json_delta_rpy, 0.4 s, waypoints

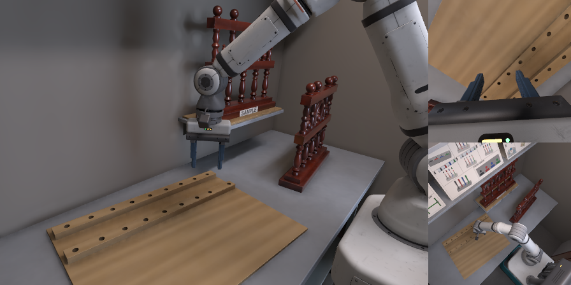R 526 182 180, 0 0 -100, 78 63 0, 60. Base. Camera 94 684 494, 59 -72 -36, -76 -65 6

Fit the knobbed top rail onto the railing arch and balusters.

{"done": true}
